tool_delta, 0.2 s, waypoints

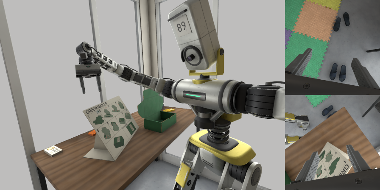R -242 68 630, 18 93 -33, -87 0 -49, 60. L 161 252 -142, -28 87 -42, -83 0 55, 86. Base. Camera 438, -1 17 99, 100 7 0

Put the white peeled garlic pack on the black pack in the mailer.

R500499500500500500500 L500500500 B541501511
